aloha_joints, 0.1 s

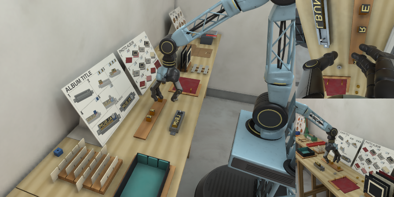R joints 3 6 8 122 0 52 0, 537 45 86, -1 1 -100, 100 10 -1, 41, tips 0 -33 176, 30 51 178, 0 31 178, -30 51 178. Torso joints 300. Base. Camera 208 931 681, 38 -75 -54, -90 -44 0
[0.051, 0.098, 0.146, 2.136, -0.005, 0.916, -0.001, 0.27, 0.000, -0.033, 0.176, 0.030, 0.051, 0.178, 0.000, 0.031, 0.178, -0.030, 0.051, 0.178, 0.300, 0.000, 0.000, 0.000]

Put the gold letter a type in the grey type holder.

[0.086, 0.164, 0.119, 2.058, -0.020, 0.924, -0.059, 0.27, 0.000, -0.033, 0.176, 0.030, 0.051, 0.178, 0.000, 0.031, 0.178, -0.030, 0.051, 0.178, 0.300, 0.000, 0.000, 0.000]
